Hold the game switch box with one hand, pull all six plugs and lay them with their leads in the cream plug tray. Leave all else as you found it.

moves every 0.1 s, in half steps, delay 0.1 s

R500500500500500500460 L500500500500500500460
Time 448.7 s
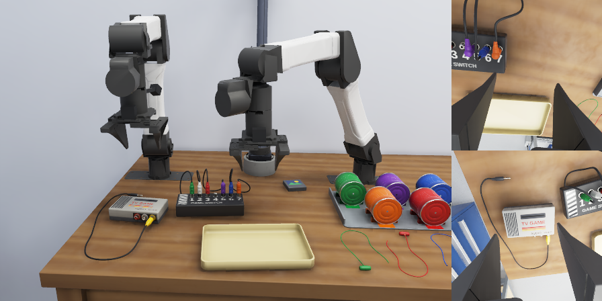C518 R455575470501600501600500495075 L523586466501600501600499494075

R517506497502498490460 L485508494498492500460
R541516495502492476460 L462522486494478499460
R562526492504490464460 L456526483492474501478
R574532492505486458471 L469520489
R576532492505486458500
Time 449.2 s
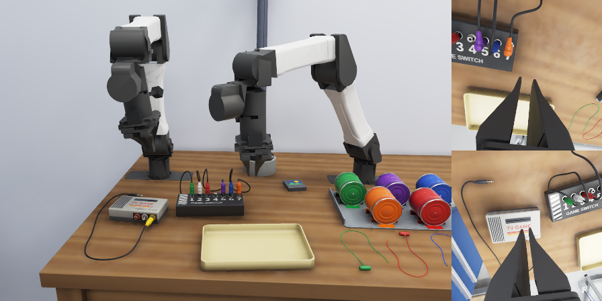C518 R464578469518598503598482500000 L518589464501600498600499505015

R576530492505486456500
R576528492505486456500
R577528490505486456500
R577528490505486456500
R577528490505486454500
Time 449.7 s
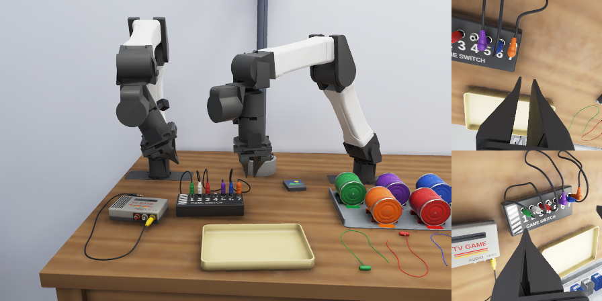C518 R478583467544589509589455507000 L518589464501600498600499506015

R577528490505486454500
R577528490505486454500
R576528492505486456500
R576526494505486456500
R561522496504488464500
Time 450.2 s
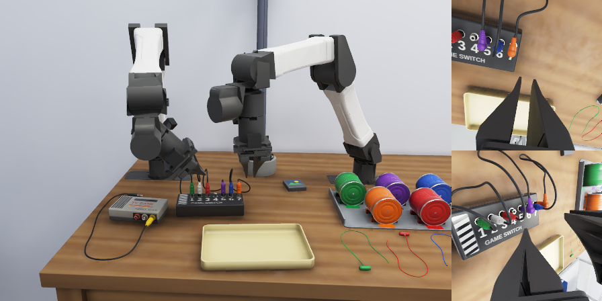C518 R494589465569570517569428513000 L518589464501600498600499506015

hold
R514506500
hold
hold
R503514505500500498500 L490504496502500500500
R505532509499502496500 L485508492504498501500
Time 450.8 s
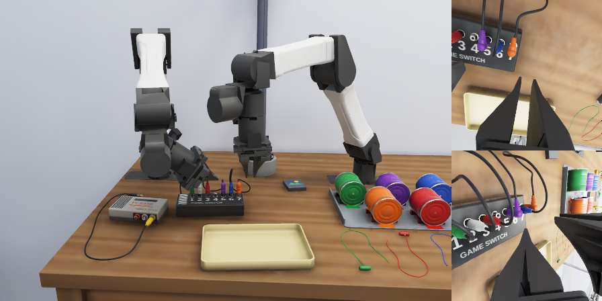C518 R500591464577561521559421515000 L518589464501600498600499506015

R506548511 L481512491508498503500
R506556513500502498500 L484514489510498504500
R505552509 L486514488512498504500
R503544509 L486516486510498504500
R493548505497498506500 L486516488510498504500
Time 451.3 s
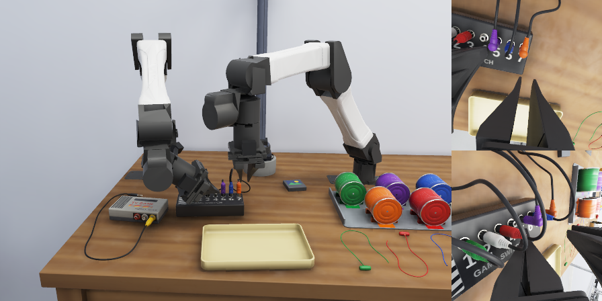C518 R501601466577560519558420515000 L514592462498600504600501507015

R479560503493496517500 L487516490512498504500
R468570499490492527500 L488516496512498502500
R454590499486488538500 L489518502510498500500
R438610494480486549500 L494520511507500497500
R421632489476484561500 L498520512505498497500
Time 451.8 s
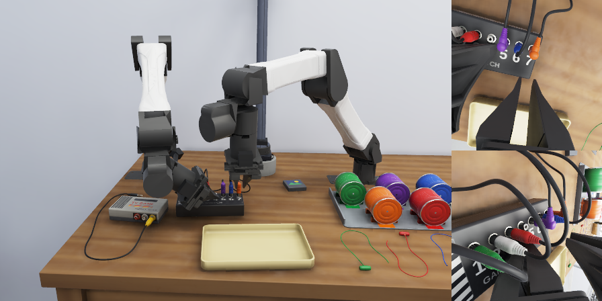C518 R500605466576562518560421517000 L511595461497599511600502508015

R405652487472480571500 L500518514505500497500
R387670482469478582500
R382678481466476586500
hold
R382674477466476586500
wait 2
L495510515
L495516532
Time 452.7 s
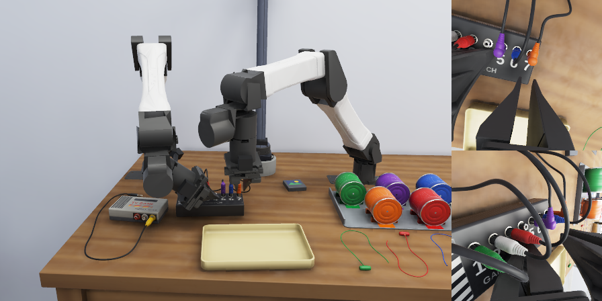C518 R500606466576563519560422517000 L512597463498599512600501509015

L495518544
L494514548500500502500
L494506536
L496500522499500504485
hold
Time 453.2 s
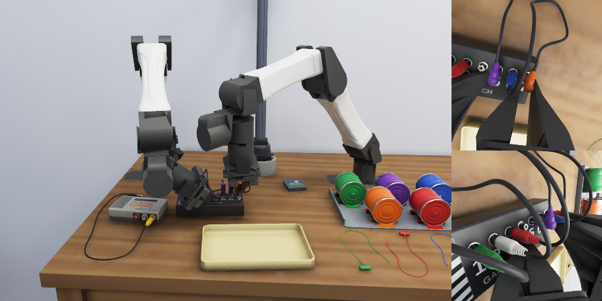C518 R500606466576563519560422517000 L511600469498599512600500509015

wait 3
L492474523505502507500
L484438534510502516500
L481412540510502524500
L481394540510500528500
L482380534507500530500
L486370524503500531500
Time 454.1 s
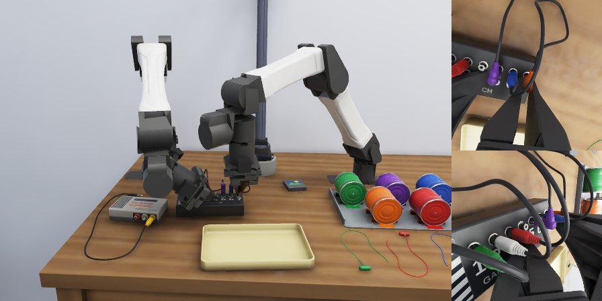C518 R500605466576563519560422517000 L511600469497599511600502510010

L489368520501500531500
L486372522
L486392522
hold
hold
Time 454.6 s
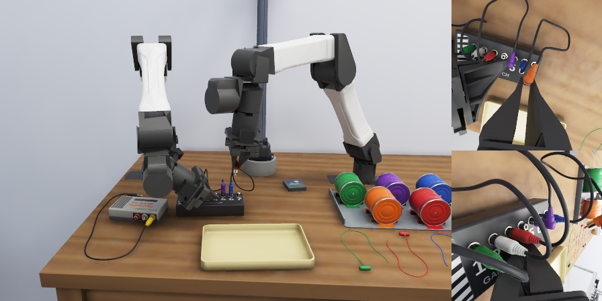C518 R500606466576563519560422517000 L510583470484598508598515510011

hold
hold
hold
hold
hold
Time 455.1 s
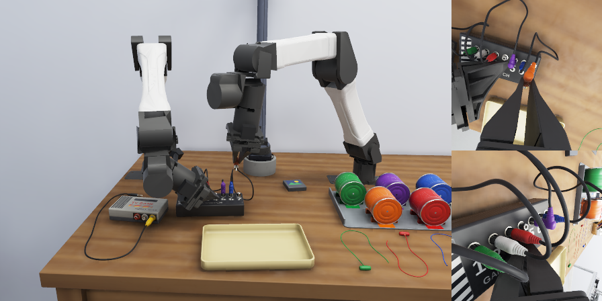C518 R500605466576563519560422517000 L510582471484598509598516510010

hold
L494510463502506512500
L487518419498510526500
L483526382494514538500
L483528368491514541500
L483530368489514541500
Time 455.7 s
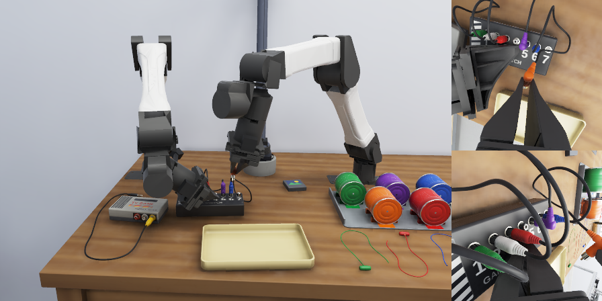C518 R500606466576563519560422517000 L508586458470595509595530504010

L483534370489514541500
L482540372489514541500
L483546378492514537500
L486554400493512529500
L487562429495508521500
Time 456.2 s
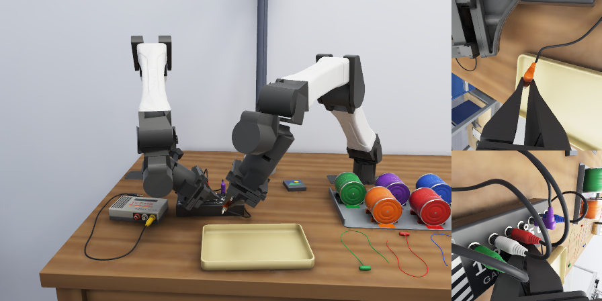C518 R500605466576563519560422517000 L504594431445583507583556491010

L488568460
L490564476499502506512
L494548485
L499530496500500500500
hold
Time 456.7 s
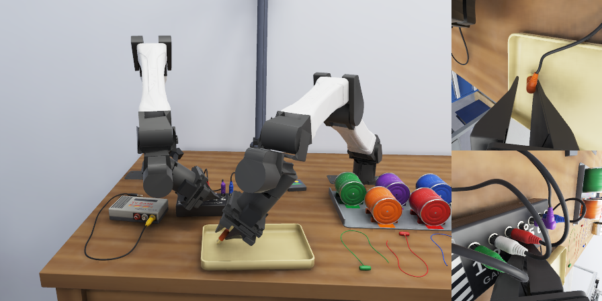C518 R500605466576563519560422517000 L501605424439579507578561488022

hold
hold
L502506498
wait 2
L513466496497496491500
L522430500497494481500
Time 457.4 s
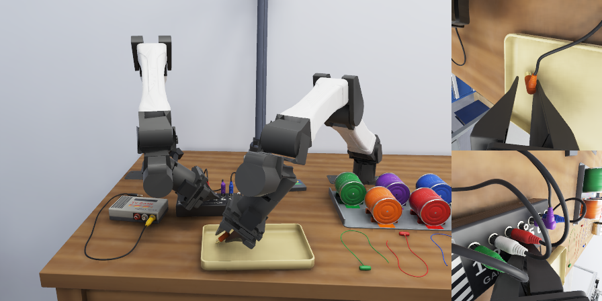C518 R500605466576563519560422517000 L502605424440580507579560488022

L524410524493490468500
L517414555490486462493
L509446595489486456500
L502468614489486454500
L505490622489486454507
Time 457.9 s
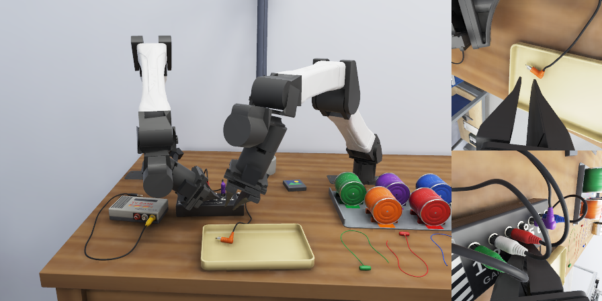C518 R500605466576563519560422517000 L505592437464593498593536493015

L509504619489484456500
L511518609491486458493
L508524599492486462500
L505526580493490470500
L504518561493492481500
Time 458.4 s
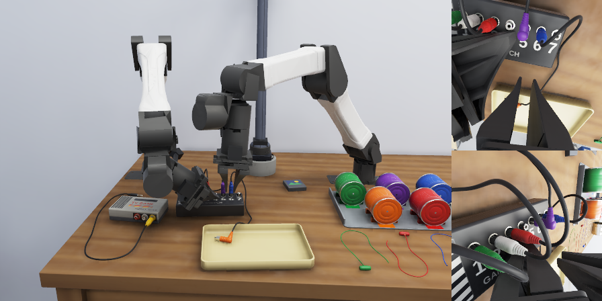C518 R500605466576563519560422517000 L506595458492599491600508501015

L502510539
hold
hold
hold
hold
L503500509498500500500
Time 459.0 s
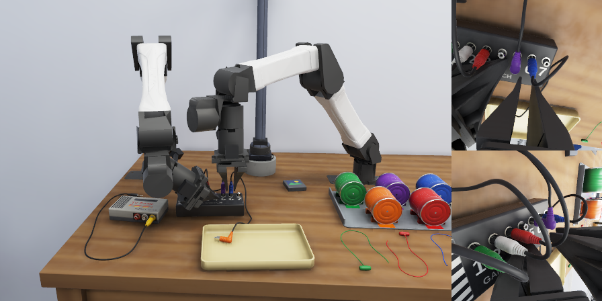C518 R500605466576563519560422517000 L506598464498599489600502503015

L503502519
L503506529
L501508535
L500506526
L500502514498500502486
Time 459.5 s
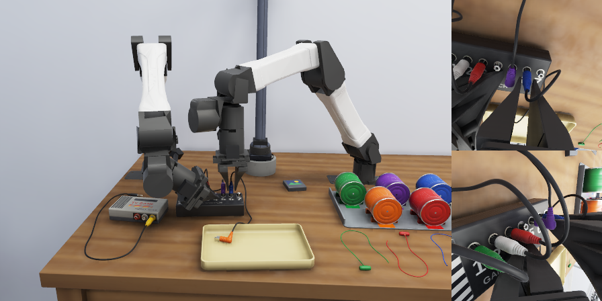C518 R500605466576563519560422517000 L507599469499599488600501503015

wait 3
L500490502
L488458500496500512500
L476422496492500523500
L473400492489500529500
L470380487485500532500
L474366474478498535500
L478354462472496536500
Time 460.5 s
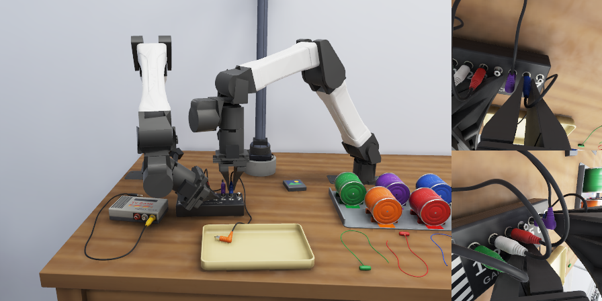C518 R500605466576563519560422517000 L506598469498599488600503503010

L478358462472496536500
L481392467477496529500
L496464485
hold
hold
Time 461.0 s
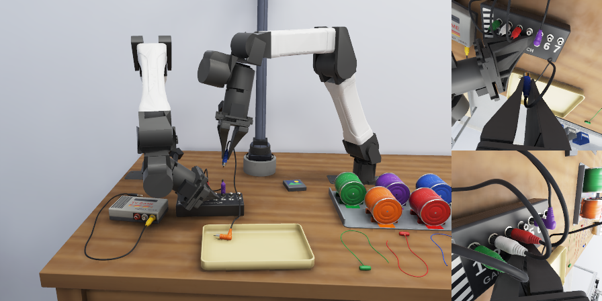C518 R500605466576563519560422517000 L503578464481595474598521503010

hold
hold
hold
hold
hold
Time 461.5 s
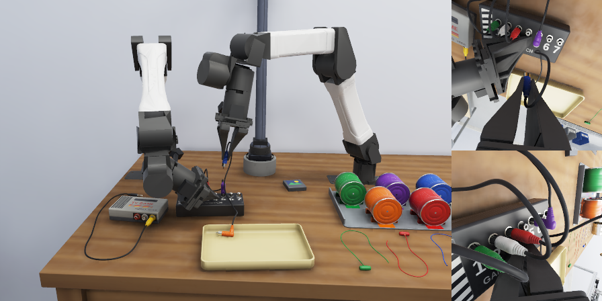C518 R500605466576563519560422517000 L503579464481595475598520503010

R398656481469478576500 L517502456491518491500
R415636484473482565500 L530492416482538485500
R431616489479486553500 L537480382475554482500
R447594491483488542500 L537474372472560483500
R462572496489492531500 L537476370470562483500
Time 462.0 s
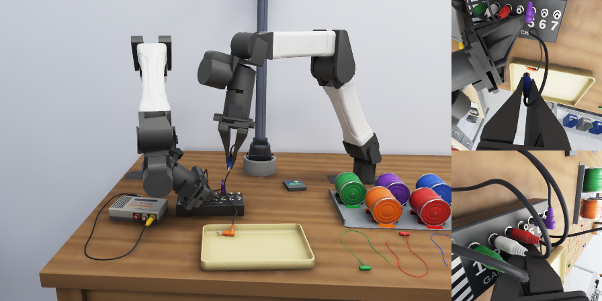C518 R500605466576562518560422517000 L507578454483594470598513485010

R476548498493494519500 L537482370471562481500
R489522502499496508500 L539492369471562479500
R499498504502498498500 L539500369471562481500
R488486498502500498500 L539504369473562481500
R474484488 L537506370473564481500
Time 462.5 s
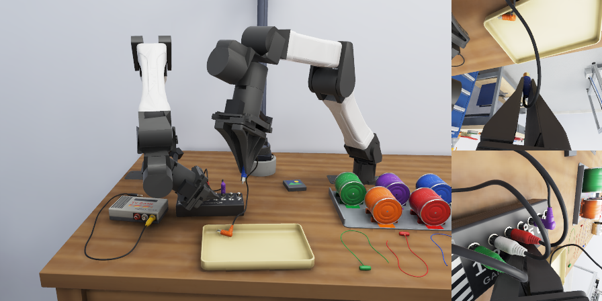C518 R500603467578560519558420515000 L515574424477588459578491438010

R472498485 L531510383475568482500
R477518490498498502500 L525518407479574480500
R477542494494494511500 L517526444487580480500
R471558491488492522500 L508532475491584478500
R459574487483488532500 L503538496496586477500
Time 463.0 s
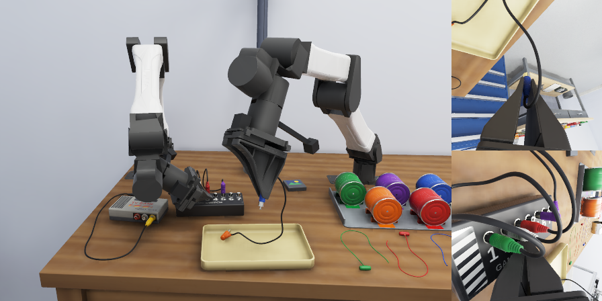C518 R496604465577560519558420516000 L521577404467586460533471410010

R444596485479486543500 L502546512500586474500
R428618482473482552500 L496548522504584474500
R410638477467480564500 L494552527506578475500
R395658473464474575500 L490564535512556478500
R381676469460472583500 L481570545515532482500
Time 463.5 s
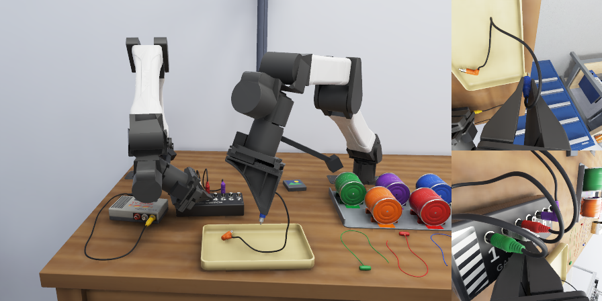C518 R495605465577561519559421517000 L520586407466592481475471407010

R376678466458472584500 L471570554516516486500
L468570558516508486500
L468574558518504487500
L473572552516502488515
L484554538514500490500
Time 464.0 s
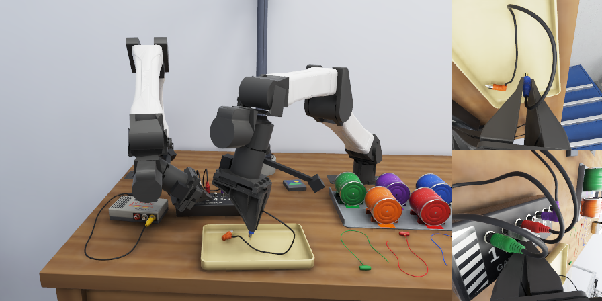C518 R495606465576562519559421517000 L514601418475597497459486410010

R378676466
L498516510
hold
hold
hold
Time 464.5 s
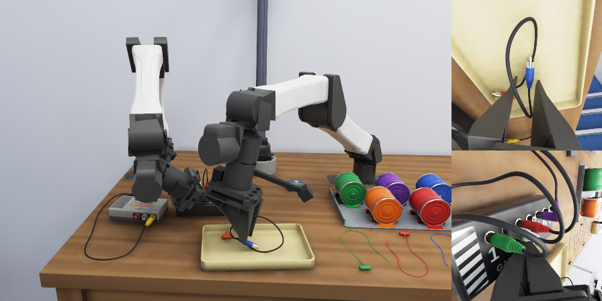C518 R495606465576562519559421517000 L513605422478597500459491409025

hold
hold
L501462504497490506500
L501424504492476511500
L495402521492454513500
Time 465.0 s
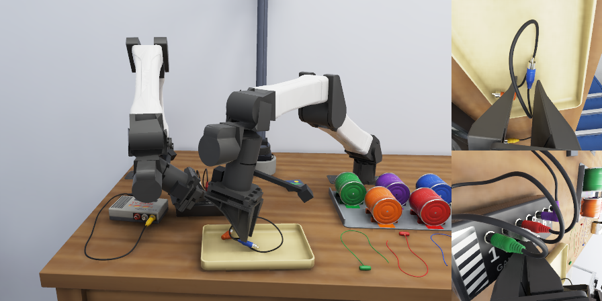C518 R495606465576562519559421517000 L514605421477597500460491409025

L491406533496432514493
L484436548502418511500
L481466558507410507500
L480486562511408506500
L478494561511408506500
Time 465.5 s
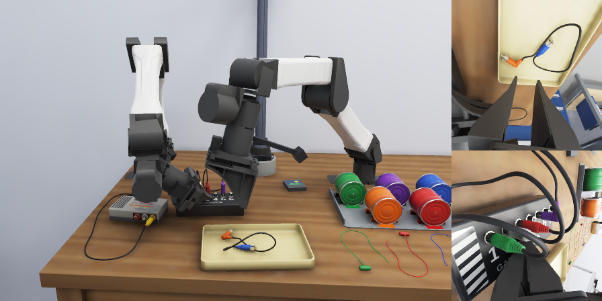C518 R495606465576562519559421517000 L512590429474596487507489401023

L480494562511408506500
L480494562512410504500
L480496562514410504500
L480498562514410504507
L478504561514408502500
